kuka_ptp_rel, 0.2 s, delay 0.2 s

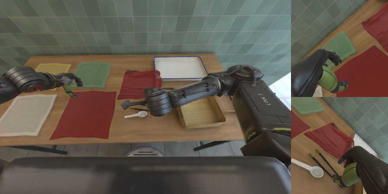R joints 76 22 -96 132 35 -100 101, 354 -14 116, 2 -1 -100, 99 10 2, 22, tips 15 21 125, 15 72 125, 6 44 74, -10 40 66, -21 39 60. L joints 69 87 -79 125 56 -55 49, 421 356 140, 0 0 -100, -100 0 0, 55, tips 15 -12 124, 24 -82 125, 7 -82 125, -10 -40 66, -21 -39 60. Torso joints 450. Base. Head 0 57. Camera 92 2 585, 54 0 -84, 0 -100 0

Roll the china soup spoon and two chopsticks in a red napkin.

R: PTP_REL {A1 -1.02, A2 -2.61, A3 -0.82, A4 -1.52, A5 -1.17, A6 0.00, A7 0.01}
R: GRIP(18.9)
R: SET_thumb({thumb_x -0.5, thumb_y 2.4, thumb_z 0.5})
R: SET_index({index_x 0.3, index_y -2.2, index_z 0.0})
L: PTP_REL {A1 -0.02, A2 0.04, A3 -0.02, A4 -0.05, A5 0.04, A6 0.09, A7 -0.07}
L: GRIP(54.5)
